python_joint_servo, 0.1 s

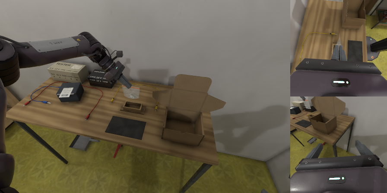R joints -5 122 -84 130 62 23 -112, 317 -363 143, 79 49 -38, 54 -84 5, 110. L joints 111 39 -130 65 -42 59 -134, 623 216 190, 0 -65 -76, -100 0 0, 2. Torso joints 742. Base. Head 13 44. Camera 135 18 617, 70 16 -70, 22 -97 0
right.servo_j([-0.085, 2.134, -1.464, 2.263, 1.075, 0.396, -1.957])
right.gripper.move(0.110)
left.servo_j([1.932, 0.682, -2.261, 1.127, -0.730, 1.038, -2.345])
left.gripper.move(0.002)
torso.move(0.742)
base.move(0.000, 0.000, 0.000)
head.move(0.225, 0.769)

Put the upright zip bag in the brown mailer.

right.servo_j([-0.085, 2.134, -1.462, 2.263, 1.072, 0.394, -1.956])
left.servo_j([1.952, 0.690, -2.265, 1.142, -0.741, 1.040, -2.343])
left.gripper.move(0.003)
